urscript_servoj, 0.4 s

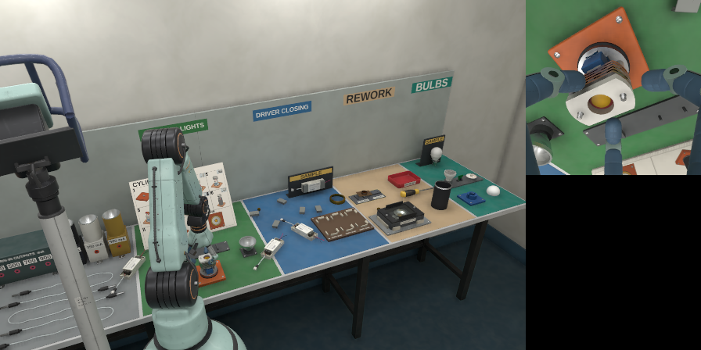R joints 21 19 132 11 21 -63, 321 -125 84, 3 1 -100, 84 54 3, 57, tips 0 -37 137, 32 18 138, -32 18 138. Torso joints 278. Base. Camera -834 -16 1082, 83 -26 -49, -33 -94 -5
servoj([0.3640, 0.3308, 2.3047, 0.1856, 0.3650, -1.1022])
rq_move(152)
set_thumb([0.000, -0.037, 0.137])
set_index([0.032, 0.018, 0.138])
set_middle([-0.032, 0.018, 0.138])
set_torso([0.278])
set_base([0.000, 0.000, 0.0000])

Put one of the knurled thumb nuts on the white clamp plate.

servoj([0.3652, 0.3123, 2.3032, 0.1778, 0.3848, -1.0947])
set_thumb([0.000, -0.036, 0.138])
set_middle([-0.032, 0.019, 0.138])
